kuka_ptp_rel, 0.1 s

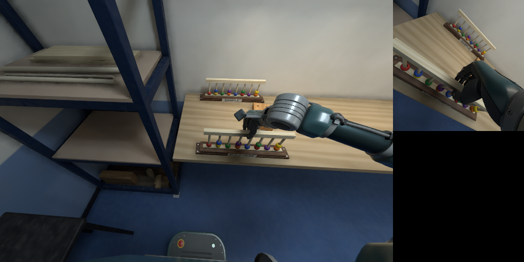R joints 91 67 -89 129 58 -74 64, 482 -188 1018, -1 -1 -100, 100 3 -1, 24, tips 14 26 124, 21 66 126, 4 65 125, -12 66 122, -28 64 109. Torso joints 706. Base. Camera 130 0 1424, 65 4 -76, 5 -100 0

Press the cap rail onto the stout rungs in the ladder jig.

PTP_REL {A1 0.37, A2 -0.01, A3 0.32, A4 -0.02, A5 0.59, A6 -0.36, A7 -0.24}
GRIP(23.7)
